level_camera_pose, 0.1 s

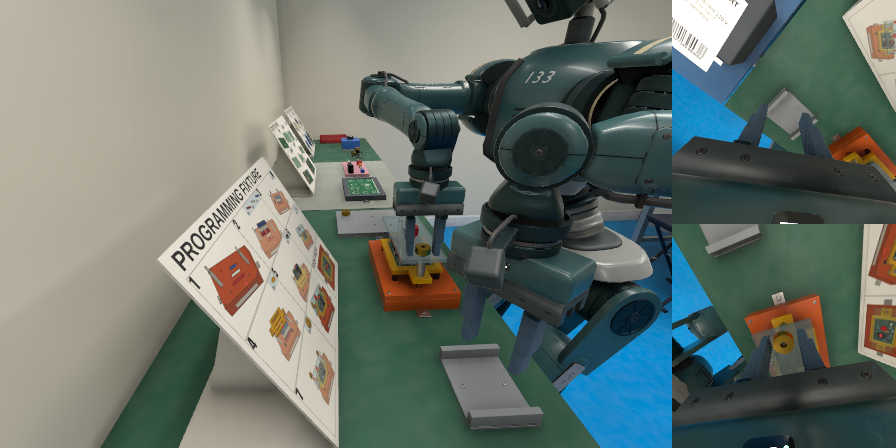R 153 280 515, 1 100 -1, -100 1 3, 37. L 162 257 259, 0 100 0, -54 0 84, 45. Base. Camera 400, -1 41 91, 100 2 0
R538570379501600499400501503037 L541564315500600500446500584045 B500500500

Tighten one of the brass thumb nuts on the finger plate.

R538570379501600499400501504037 L541564315500600500445500584045
